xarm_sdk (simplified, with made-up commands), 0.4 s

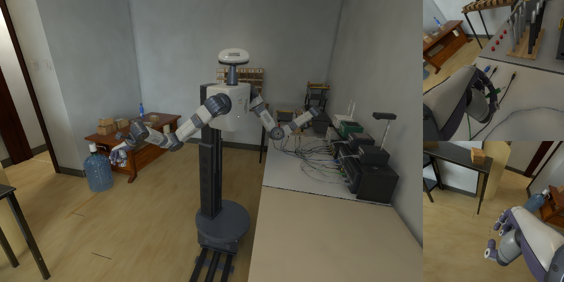R -190 -692 197, 4 -33 -94, -99 -13 0, 11, tips 17 28 106, 17 66 108, 7 43 74, -10 40 66, -21 39 59. L 401 604 130, 14 30 -95, 91 -42 0, 0, tips 18 -40 106, 19 -57 108, 6 -46 62, -10 -43 56, -22 -42 51. Base. Camera 725 -1172 719, -53 75 -39, 82 58 -1
right.set_servo_cartesian([-190.3, -692.1, 197.4, -179.9, -19.4, -82.5])
right.set_gripper_position(100)
right.move_thumb(17.3, 28.1, 106.1)
right.move_index(17.3, 65.6, 108.1)
right.move_middle(6.6, 43.2, 73.9)
right.move_ring(-10.3, 40.4, 66.1)
right.move_little(-21.2, 39.3, 59.2)
left.set_servo_cartesian([401.0, 604.2, 129.9, 179.8, -19.1, 65.0])
left.set_gripper_position(0)
left.move_thumb(17.8, -39.6, 105.9)
left.move_index(18.5, -56.8, 108.4)
left.move_middle(6.4, -45.5, 62.0)
left.move_ring(-10.0, -43.2, 56.0)
left.move_little(-22.2, -41.9, 51.0)
base.move(0.0, 0.0, 0.0)

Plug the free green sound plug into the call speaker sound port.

right.set_servo_cartesian([-190.3, -692.2, 197.3, -180.0, -19.4, -82.6])
right.set_gripper_position(103)
right.move_thumb(17.4, 27.7, 106.2)
right.move_index(17.6, 66.1, 108.3)
right.move_middle(6.6, 43.2, 74.0)
right.move_ring(-10.3, 40.5, 65.6)
right.move_little(-20.9, 39.3, 59.1)
left.set_servo_cartesian([423.8, 559.1, 164.2, 180.0, -17.3, 47.6])
left.move_thumb(21.6, -62.4, 88.0)
left.move_index(24.4, -30.7, 88.4)
left.move_middle(6.4, -45.5, 61.0)
left.move_ring(-10.0, -44.2, 54.0)
left.move_little(-22.2, -41.9, 50.0)
base.move(0.1, -0.1, 0.0)
